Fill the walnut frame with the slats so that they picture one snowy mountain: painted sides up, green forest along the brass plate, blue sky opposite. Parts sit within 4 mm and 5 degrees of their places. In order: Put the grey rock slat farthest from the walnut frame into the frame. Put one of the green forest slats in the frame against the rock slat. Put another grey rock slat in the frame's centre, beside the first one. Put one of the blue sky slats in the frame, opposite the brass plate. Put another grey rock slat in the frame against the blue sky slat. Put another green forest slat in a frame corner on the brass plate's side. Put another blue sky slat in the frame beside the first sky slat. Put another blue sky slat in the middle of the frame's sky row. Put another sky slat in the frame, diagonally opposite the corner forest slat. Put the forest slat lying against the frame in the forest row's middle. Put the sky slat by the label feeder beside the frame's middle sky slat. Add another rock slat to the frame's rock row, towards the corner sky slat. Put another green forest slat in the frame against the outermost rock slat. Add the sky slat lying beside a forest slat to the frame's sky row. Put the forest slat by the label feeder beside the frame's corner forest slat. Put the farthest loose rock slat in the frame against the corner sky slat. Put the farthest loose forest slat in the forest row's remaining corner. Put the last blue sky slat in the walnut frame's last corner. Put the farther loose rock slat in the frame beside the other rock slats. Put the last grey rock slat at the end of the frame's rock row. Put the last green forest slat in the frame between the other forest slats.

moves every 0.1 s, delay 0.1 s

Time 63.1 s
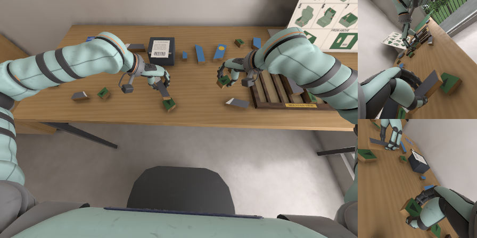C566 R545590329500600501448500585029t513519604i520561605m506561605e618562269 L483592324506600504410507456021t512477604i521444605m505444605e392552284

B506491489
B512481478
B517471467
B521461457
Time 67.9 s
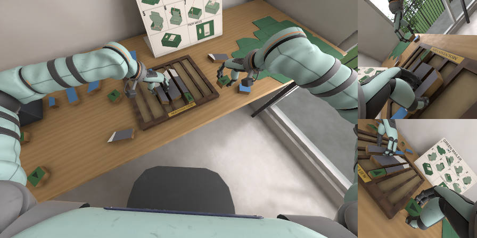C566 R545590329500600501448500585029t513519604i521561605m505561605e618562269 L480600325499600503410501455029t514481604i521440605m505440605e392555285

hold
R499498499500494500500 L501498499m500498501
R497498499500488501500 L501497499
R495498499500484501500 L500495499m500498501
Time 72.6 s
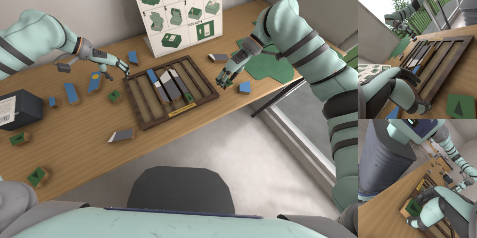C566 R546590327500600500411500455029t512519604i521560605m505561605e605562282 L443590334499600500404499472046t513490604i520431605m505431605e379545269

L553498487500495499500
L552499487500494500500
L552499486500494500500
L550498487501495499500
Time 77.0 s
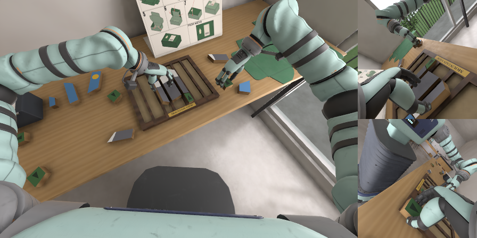C566 R546590328500600500411500455029t512519604i520561606m505561605e604562282 L484592324500600500410500456046t513490604i520431605m505431605e395550287

L502498500t500495500i500505500m500505500
Lt500496500i500505500m500505500
Lt500496500
L500498499i500501500m500501500
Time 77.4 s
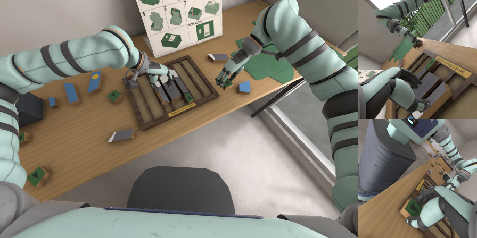C566 R546590328500600500411500455029t512519604i520561606m505561605e604562282 L485591325500600500410499456034t513485604i520438605m505438605e395550288

Lt500500501i500501500m500501500
Lt500498500i500501500m500501500
L500500499t500499500i500501500m500501500
L500506499
L500512499
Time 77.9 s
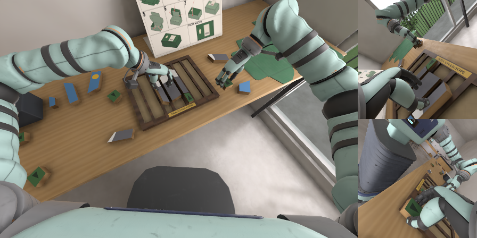C566 R546590328500600500411500455029t512519604i520561606m505561605e604562282 L485592325500600500410500456030t513482604i520439605m505440605e395550288

L500512499
L500508499
L500505499
L500503499
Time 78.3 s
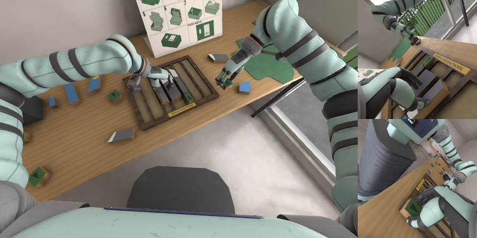C566 R546590328500600500411500455029t512519604i520561606m505561605e604562282 L485597325500600500410500456030t513482604i520439605m505440605e396553288

L500501499
L501501499
L502501496
L503501493
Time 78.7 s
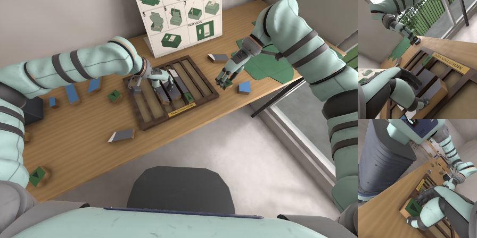C566 R546590328500600500411500455029t512519604i520561606m505561605e604562282 L485598325499600500410499456030t513482604i520439605m505440605e396553288

L503501494
hold
L498497503
L495498508
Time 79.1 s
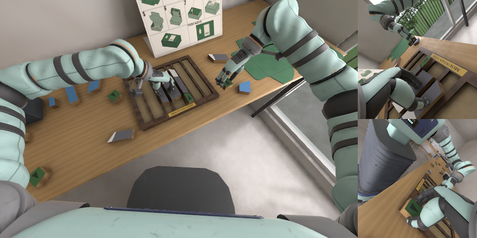C566 R546590328500600500411500455029t512519604i520561606m505561605e604562282 L486598323499600500410499456030t513482604i520439605m505440605e396554288

L495498507
hold
L502498495
L505499489
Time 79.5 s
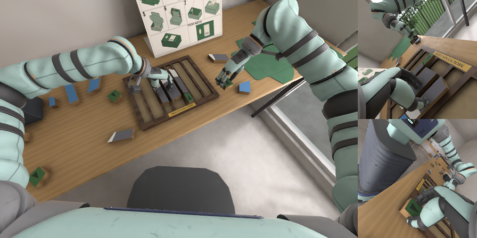C566 R546590328500600500411500455029t512519604i520561606m505561605e604562282 L484598326500600500410500456030t513482604i520439605m505440605e396554287

L505499490
hold
L498498503
L495498509
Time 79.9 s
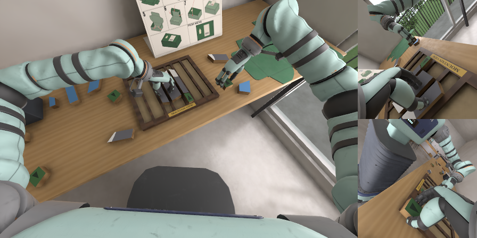C566 R546590328500600500411500455029t512519604i520561606m505561605e604562282 L486598323500600500410500456030t513482604i520439605m505440605e396554288

L495499508
L498499503
L502498494
L505498488
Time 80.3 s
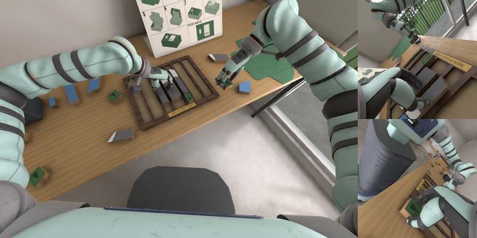C566 R546590328500600500411500455029t512519604i520561606m505561605e604562282 L484598326500600500410500456030t513482604i520439605m505440605e396554287

L504499490
L502499496
L498498504
L495498509
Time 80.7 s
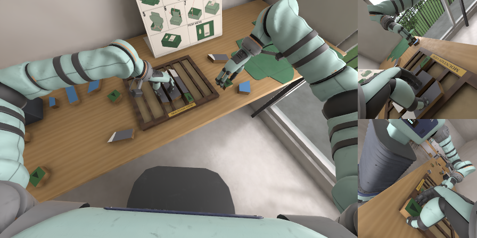C566 R546590328500600500411500455029t512519604i520561606m505561605e604562282 L486598323500600500410500456030t513482604i520439605m505440605e396554288

L496499507
L498499503
L500498498
L502498495
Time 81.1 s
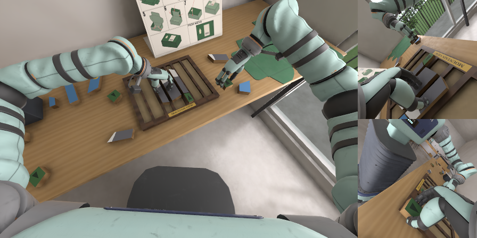C566 R546590328500600500411500455029t512519604i520561606m505561605e604562282 L484598326500600500410500456030t513482604i520439605m505440605e396554288

L502496496
L500492498
L500484499
L500479499
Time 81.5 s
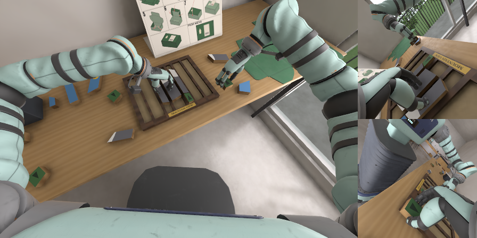C566 R546590328500600500411500455029t512519604i520561606m505561605e604562282 L485597325500600500410500456030t513482604i520439605m505440605e396553288

L500484499
hold
hold
hold
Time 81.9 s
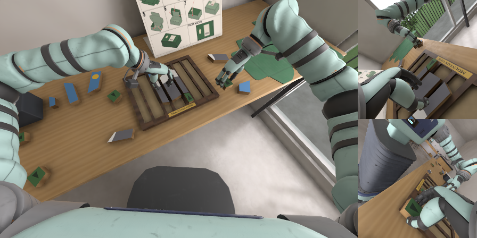C566 R546590328500600500411500455029t512519604i520561606m505561605e604562282 L485591325500600500410500456030t513482604i520439605m505440605e396549288

R478505502499500502500 L490497501501501499500t500506500i500494500m500493500
R458511504498500504500 L478495504501503499500t500512500i500488500m500488500
R462511503498500504500 L466496507500505500500t500511500
R476508501 L458498508499505500500
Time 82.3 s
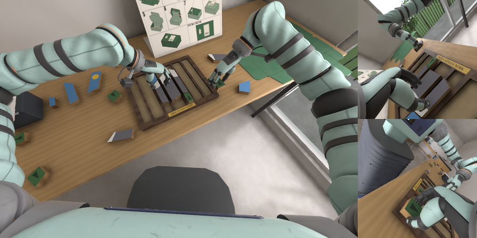C566 R536593329497600498411497455029t512519604i520561606m505561605e598565285 L480590326500600501409501458040t513486604i520434605m505434605e392549285

R490503500 L454498509500505500500i500498500
R498500499 L451498511500505501500
R500499499500501501500 L449499511500505501500
L449499511500505500500
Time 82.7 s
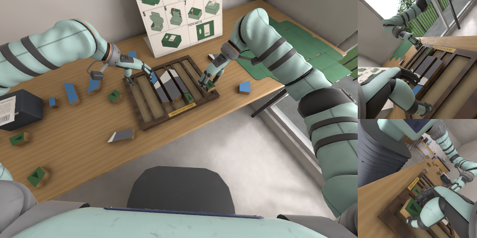C566 R531595329495600497411495455029t512519604i520561606m505561605e595567286 L463590330501600500407501464053t513493604i520428605m505428605e383546276

L449499511500505500500
L449499512500505501500
R501498498 L449499511500506501500
L449499511500506501500
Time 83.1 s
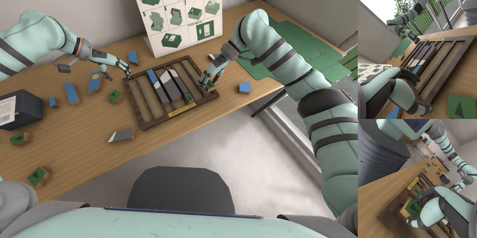C566 R530595329495600497410494456029t512519604i520561606m505561605e595567286 L438590336501600500404501472053t513494604i520428605m505428605e378545268

L449502511500505501500e501501502
L451507511500505501500e504504506
L459514509500505501500
L469519507500505501500
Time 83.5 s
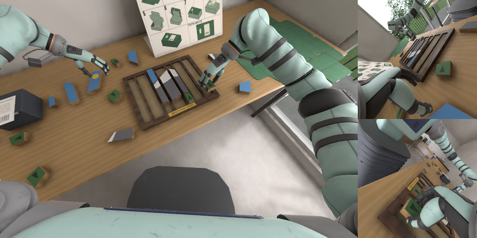C566 R530595329495600497410494456029t512519604i520561606m505561605e595567286 L415591341501600500402501481053t513494604i520428605m505428605e378546268

R501499499 L480516504500504501500
L490509501
L498503499500501502500
L501500499
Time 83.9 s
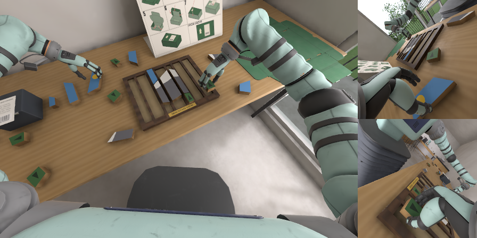C566 R531595329495600497410494456029t512519604i520561606m505561605e595567286 L405599344502600500401502486053t513494604i520428605m505428605e380550270

hold
L501498499
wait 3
L502497499
R502499499
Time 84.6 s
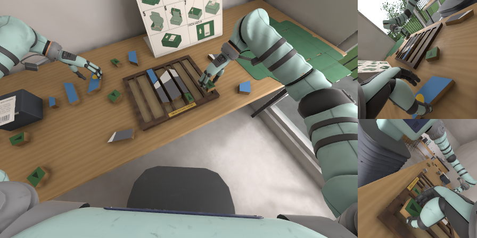C566 R531595329495600497410494456029t512519604i520561606m505561605e595567286 L404599344500600500401500487053t513494604i520428605m505428605e380550271

hold
hold
hold
R500503499 L501505498
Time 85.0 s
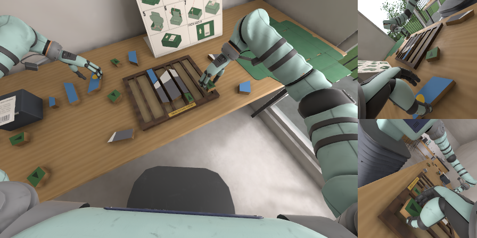C566 R531595329495600497410494456029t512519604i520561606m505561605e595567286 L405599344500600500401500487053t513494604i520428605m505428605e380550271

R500508499 L501512498t500496500i500503500m500503500
R500509499499500500500 L501512498t500491500i500509500m500508500
R500508499 L501507499t500487500i500512500m500512500
R501505499 L501503499t500497500i500501500m500501500
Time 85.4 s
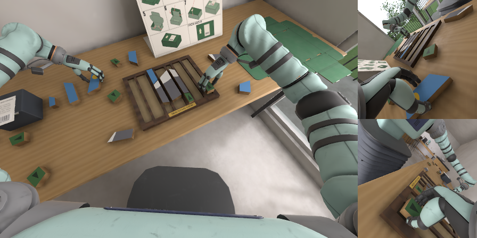C566 R531599329495600496410494456029t512519604i520561606m505561605e594569286 L405604344500600500401500487043t513489604i520433605m505433605e380552271

R501503499 Lt500493499i500502499m500502499
R502501500 Lt501487498i499504499m500504499
R503500500 Lt501484497i499507499m500507498
R503500499502500498500
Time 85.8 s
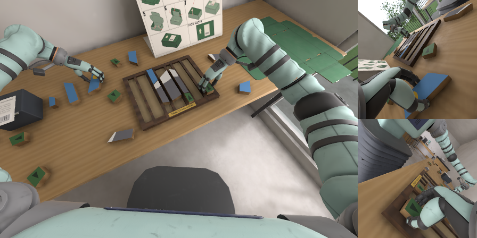C566 R531601330495600496410493456029t512519604i520561606m505561605e594570286 L405604344500600500401500487038t513485604i520435605m505435605e381553271

R501501498502500497500t502512497i500493498m500494498 Lt501484497i499509499m500509498
R501501497502500497500t501504499i500497499m500498499
R501500495t500499500i500501500m500501500
R501499496501500499500t500499500m500501500
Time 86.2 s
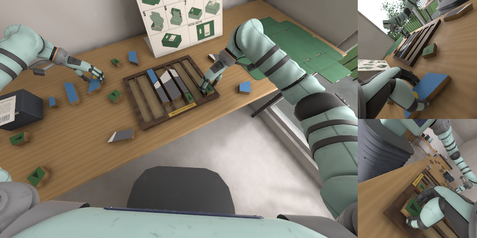C566 R531602329499600499410498456030t513519604i520561605m505562605e594570285 L405604344500600500401500487037t513485604i520435605m506435605e381553271

R501499498500500499500t500498500i500502500m500502500
Rt500498500i500502500m500502500
Rt500494500i500506500m500506500
Rt501493500i500504500m500506500
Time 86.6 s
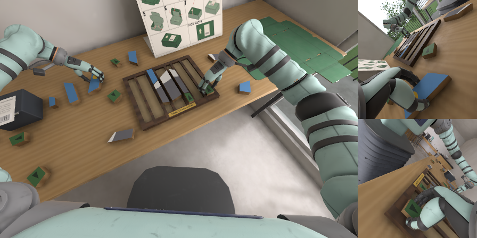C566 R531602329500600499410499456034t512517604i520564606m505564605e595570285 L405604344500600500401500487037t513485604i520435605m506435605e381553271

Rt501493500
R501498499t501497500 L501497499
R500489499 L501484498
R501476499t500499500i500502500m500502500 L502467498
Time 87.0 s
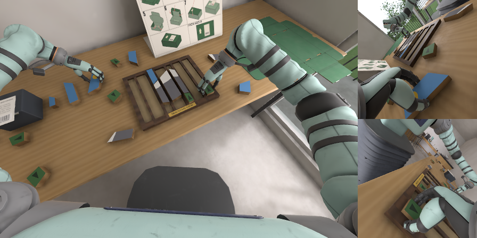C566 R531601329500600499410499456045t513510604i520567606m505569605e595570285 L405603343500600500401500487037t513485604i519435605m506435605e381553271

R508472499500504500500t500494500i500507500m500506500 L509464498501498500500
R518474500500509500500m500505500 L519470497501496500500
R528483501500513500500m500503500 L530481496500495499500
R536493502500515500500 L540492496500494499500e500496500
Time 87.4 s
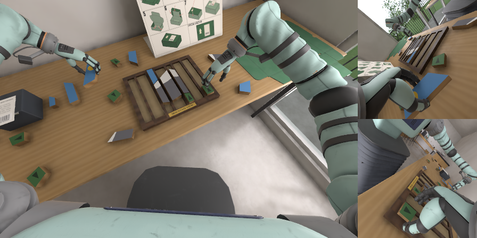C566 R536591329500600499407500464055t513506604i520573606m505574605e599564285 L410590343500600501402500483037t513485604i519435605m506435605e379547269

R542498503500516500500 L546497495500493499500
R545499504501517500500 L550498494501493498500
R546502504501517500500 L552498494501493498500
R546505503500516500500e519504478 L552499494500493498500
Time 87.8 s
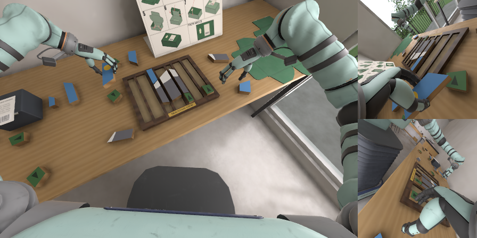C566 R554590331499600500401499489057t513504604i520574606m505574605e611562276 L431590341501600501404502472037t513485604i519435605m506435605e378545269

R540512502500516499500 L552499495500493498500
R531519502500516499500 L551498495501493498500
R521516501500513500500 L544503495501493499500
R511510500500508500500 L535508496501493499500
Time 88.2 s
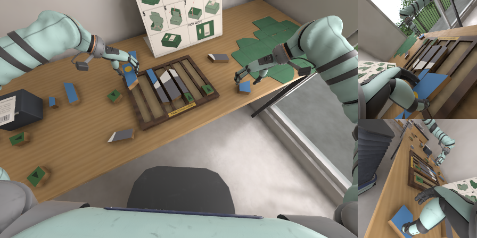C566 R570597332500600500401500513057t513504604i520574606m505574605e619565266 L453590339503600502408503462037t513485604i519435605m506435605e382547275

R504504499 L523508497501494498500
R500500499501501499500 L512507498
L505504498500499499500
R500499499500500500500
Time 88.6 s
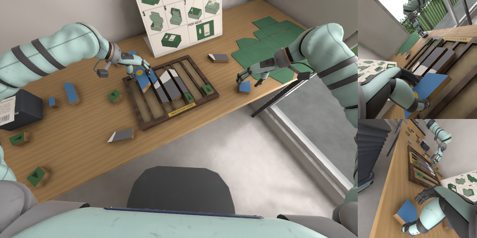C566 R572599333500600501402500518057t513504604i520574606m505574605e620566263 L462594339504600503410505456037t513485604i519435605m506435605e385549278

hold
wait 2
R499498499
L499499499
R498498499 L498500499
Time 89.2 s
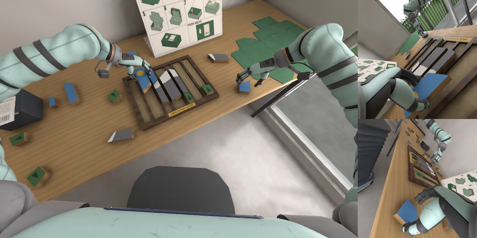C566 R572599333500600500402500518057t513504604i520574606m505574605e620566263 L462594339505600502411505456037t513485604i519435605m506435605e385550278

L498499499
hold
hold
R499506499 L501504499
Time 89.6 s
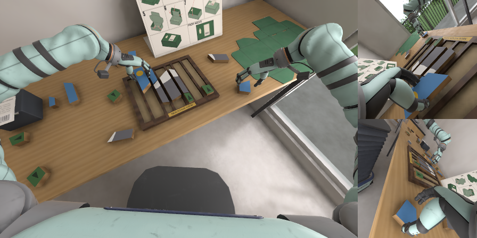C566 R572599333500600500402500518057t513504604i520574606m505574605e620566264 L461594339505600502411505455037t513485604i519435605m506435605e385550278

R499512499t500504500i500498500m500497500 L501509499
R499511499t500510500i500493500m500492500 L500510499
R500507499t500513500i500489500m500488500 L500508499
R500503498t500506500i500489500m500490500 L500505499
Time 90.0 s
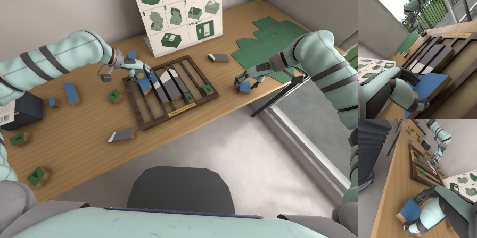C566 R571603333500600500402500518047t513510604i520570606m505569605e619569263 L462599339505600502411505455037t513485604i519435605m506435605e385552278

Rt500503500i500500499m500499500 L500502499
Rt501511499i499499500m500498499 L498500498
Rt501518497i499497499m500495498 L497500498499500501500
L499499498499500502500
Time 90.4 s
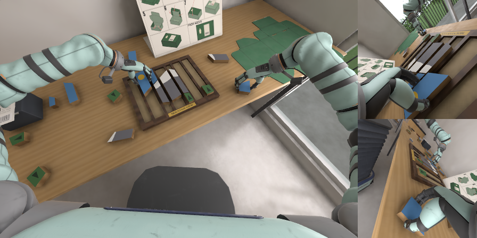C566 R572604333500600500402500518042t513513605i520568605m505567605e619569263 L461600339505600502411505456037t513485604i519435605m506435605e385553278

Rt501517497i500491499m500490498 L500499499499500503500t501488498i500506499m499506499
Rt501516497 L500499501499500503500t500496500i500502500m500502500
L499499502499500502500t500501500i500499500m500499500
L499498501499500501500t500501500
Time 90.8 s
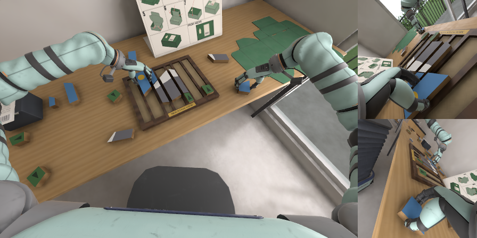C566 R571604333500600500402500518041t513514604i520567605m506567605e619569263 L461600339501600500410501456038t513486605i520435605m505435605e386552279

Lt500502500i500498500m500498500
Lt500502500i500498500m500498500
Lt500503500i500497500m500497500
L500499499i500498500m500497500
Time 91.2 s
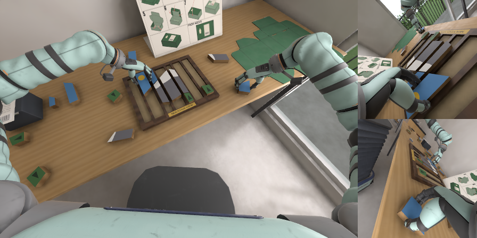C566 R571604333500600500402500518041t513514604i520567605m506567605e619569263 L461600339500600500410500456042t513488605i520432605m505433605e387552280

Li499500500m500497500
R500499499 Lm500496500
R501500500 L501499499
hold
Li501500500m500496500
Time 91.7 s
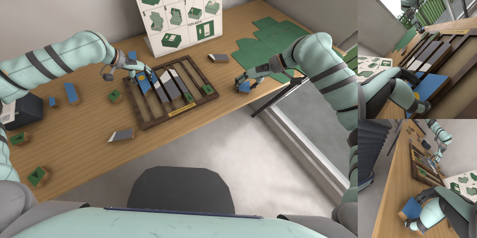C566 R572604333500600500402500518041t513514604i520567605m506567605e619569263 L461600339500600500410500456045t513490605i519432605m505432605e387552280

hold
L501499500m501496500
R500490499 L501498500m501495501
R500473499 L501495500e501496502
R500470499500512500500 L501488499
R500484499500532500500 L500478498m500495501
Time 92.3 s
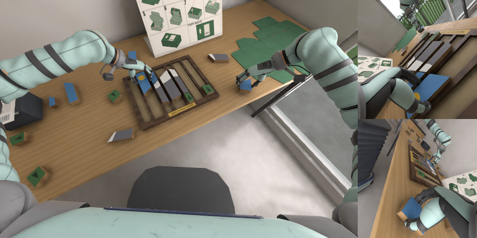C566 R572599333500600500402500518041t513514604i520567605m506567605e620566264 L461600339500600500410500456045t513490605i520432605m506431605e387551280

R501495498500546500500 L497475493500498500500m499499500
R501498498500550500500 L492480485500493500500t500501500m499503500
R499498498501550500500e508492489 L486487475500489500500i500499500
R498498499501550500500 L479494466500487500500m500503500
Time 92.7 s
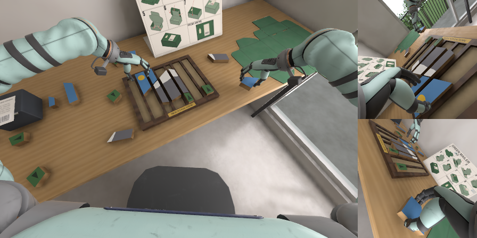C566 R572596333501600499430501571041t513514604i520567605m506567605e626561255 L459591336500600500413500451047t513490605i520432605m506428605e384545277

R499498499501550500500 L475498458500486500500
R500498500501551500500 L472499454500485500500
R500498500501551500500 L474499456499485500500
R500498499501551499500 L480499463499485500500
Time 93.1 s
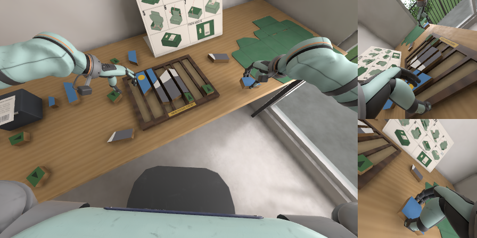C566 R572595332500600499499501600041t513514604i520567605m506567605e626558258 L449590319500600501425501434047t513490605i520431605m505431605e374535259

R500499500500551499500 L486500474499487500500
R499498500500550499500 L491500485499492500500
R499492507500542499500 L496499493499496500500
R498482519500527499500e476474530
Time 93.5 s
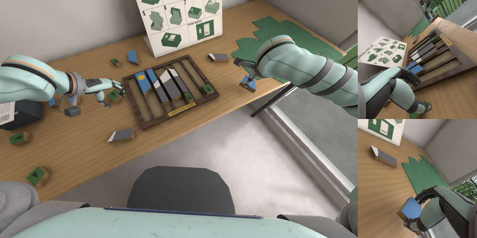C566 R572595333499600500569501572041t513514604i520567605m506567605e617556272 L442590308500600501439501421047t513490605i520431605m505431605e371525247

R497481532499518500500e473472529 L500499498
R497489545499517501500e464482531
R497496549499518501500
R497500544500518501500
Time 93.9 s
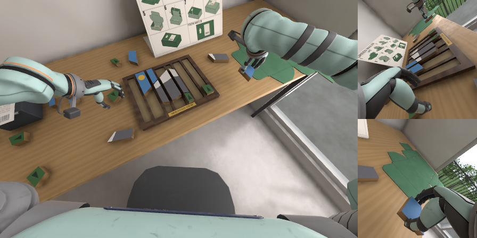C566 R571590347498600499590502544041t513514604i520567605m506567605e605546285 L442590307500600500440500420047t513490605i520431605m505431605e371525246

R497503532501515501500
R498505518501510501500
R500504507501505501500
hold
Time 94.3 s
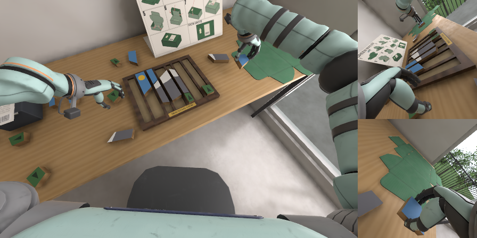C566 R570592361496600498597505522041t513514604i520567605m506567605e590546293 L442590307500600500440500420047t513490605i520431605m505431605e371525246

hold
hold
R500499499
L500498499 B499503502
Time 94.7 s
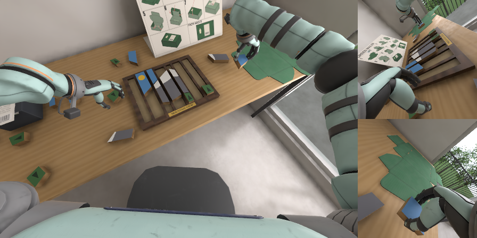C566 R570592362495600499598505521041t513514604i520567605m506567605e589547294 L442590307500600500440500420047t513490605i520431605m505431605e371525246

B496513510
B492526520
B489538529
B485548536
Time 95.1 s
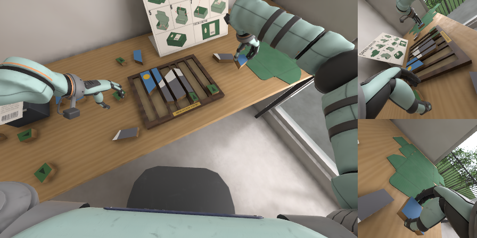C566 R568593362494600499598506521041t513514604i520567605m506567605e586547293 L441589307499600500440499420047t513490605i520431605m505431605e368525245

B483555541
B482557543
B483554542
B484549538
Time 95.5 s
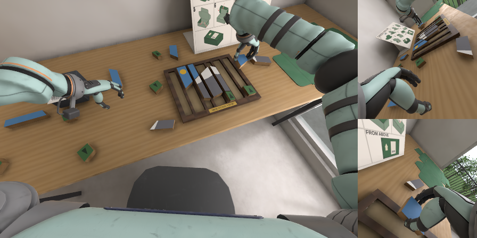C566 R570592362496600499598505521041t513514604i520567605m506567605e589547293 L442590307500600500440500420047t513490605i520431605m505431605e372525245

B487541532
B491530523
B495516513
hold
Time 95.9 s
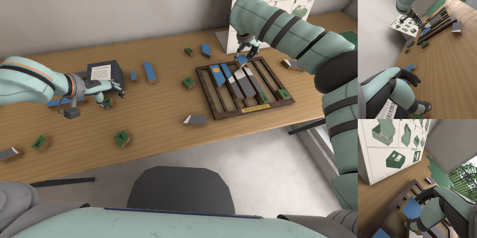C566 R571592362496600499598504521041t513514604i520567605m506567605e591547294 L443590307500600500440500420047t513490605i520431605m505431605e373525247

hold
hold
hold
hold
